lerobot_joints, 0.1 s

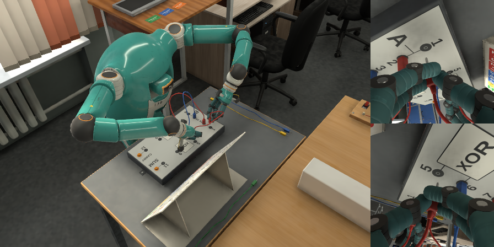R joints 109 87 -96 123 -55 42 20, 412 -134 91, 0 61 -79, -93 -28 -22, 0, tips 0 -9 144, 12 -1 143, -12 11 146. L joints 97 58 -70 107 -64 59 23, 429 -2 95, -19 -59 -79, 79 -57 23, 0, tips 0 9 145, 12 1 143, -12 -12 147. Torso joints 433. Base. Camera 951 -895 1109, -43 56 -71, 82 56 -5
{"right_j1.pos": 109.5, "right_j2.pos": 86.9, "right_j3.pos": -96.0, "right_j4.pos": 123.3, "right_j5.pos": -54.9, "right_j6.pos": 42.0, "right_j7.pos": 19.8, "right_grip.pos": 0, "right_thumb_x.pos": 0.0, "right_thumb_y.pos": -9.4, "right_thumb_z.pos": 144.5, "right_index_x.pos": 11.5, "right_index_y.pos": -1.0, "right_index_z.pos": 142.6, "right_middle_x.pos": -11.5, "right_middle_y.pos": 11.3, "right_middle_z.pos": 146.5, "left_j1.pos": 96.5, "left_j2.pos": 57.8, "left_j3.pos": -70.4, "left_j4.pos": 106.6, "left_j5.pos": -64.1, "left_j6.pos": 59.4, "left_j7.pos": 22.5, "left_grip.pos": 0, "left_thumb_x.pos": 0.0, "left_thumb_y.pos": 8.6, "left_thumb_z.pos": 145.0, "left_index_x.pos": 11.5, "left_index_y.pos": 1.0, "left_index_z.pos": 142.7, "left_middle_x.pos": -11.5, "left_middle_y.pos": -11.8, "left_middle_z.pos": 147.3, "t1.pos": 432.9, "forward.pos": 0.0, "left.pos": 0.0, "turn_left.pos": 0.0}

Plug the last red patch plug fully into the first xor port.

{"right_j1.pos": 109.0, "right_j2.pos": 86.6, "right_j3.pos": -96.2, "right_j4.pos": 123.0, "right_j5.pos": -55.1, "right_j6.pos": 41.6, "right_j7.pos": 19.6, "right_grip.pos": 0, "right_thumb_x.pos": 0.0, "right_thumb_y.pos": -0.7, "right_thumb_z.pos": 140.8, "right_index_x.pos": 11.5, "right_index_y.pos": -2.8, "right_index_z.pos": 141.6, "right_middle_x.pos": -11.5, "right_middle_y.pos": -3.5, "right_middle_z.pos": 139.5, "left_j1.pos": 96.1, "left_j2.pos": 57.5, "left_j3.pos": -70.6, "left_j4.pos": 106.3, "left_j5.pos": -64.4, "left_j6.pos": 59.2, "left_j7.pos": 22.2, "left_grip.pos": 0, "left_thumb_x.pos": 0.0, "left_thumb_y.pos": -0.5, "left_thumb_z.pos": 140.9, "left_index_x.pos": 11.5, "left_index_y.pos": 1.9, "left_index_z.pos": 142.2, "left_middle_x.pos": -11.5, "left_middle_y.pos": 6.0, "left_middle_z.pos": 139.4, "t1.pos": 432.9, "forward.pos": 0.0, "left.pos": -0.1, "turn_left.pos": 0.0}
